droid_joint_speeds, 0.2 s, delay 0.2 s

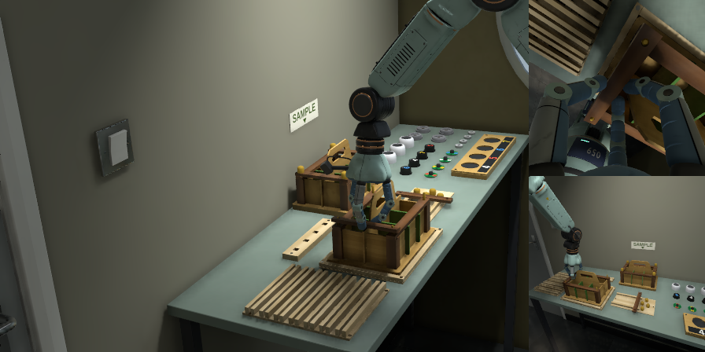R joints 2 21 112 17 39 81, 443 30 113, 2 18 -98, -10 -98 -18, 21, tips 0 -22 147, 13 10 145, -13 10 145. Torso joints 272. Base. Camera 14 1422 772, 40 -85 -35, -91 -40 -8

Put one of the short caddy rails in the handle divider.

[0.00, 0.02, 0.00, 0.01, -0.02, -0.01, 0.96, 0.000, 0.000, 0.000, 0.000, 0.000, 0.000, 0.000, 0.000, 0.000, 0.000, 0.000, 0.000, 0.00]
